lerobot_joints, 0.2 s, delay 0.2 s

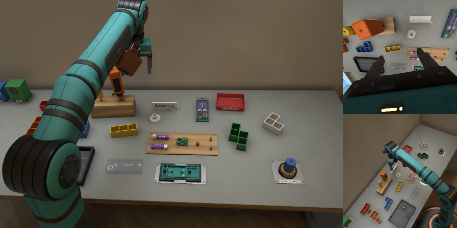R joints -65 2 84 5 96 156, 297 555 256, -9 1 -100, 100 -1 -9, 88. Base. Camera 308 -332 846, 9 73 -68, 98 -17 -5
{"j1.pos": -65.2, "j2.pos": 1.9, "j3.pos": 83.7, "j4.pos": 5.0, "j5.pos": 96.0, "j6.pos": 156.4, "grip.pos": 80, "forward.pos": 0.0, "left.pos": 0.0, "turn_left.pos": 0.0}

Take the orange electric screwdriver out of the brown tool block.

{"j1.pos": -74.7, "j2.pos": 5.1, "j3.pos": 79.1, "j4.pos": 0.6, "j5.pos": 95.9, "j6.pos": 161.8, "grip.pos": 65, "forward.pos": 0.1, "left.pos": 0.1, "turn_left.pos": 0.0}
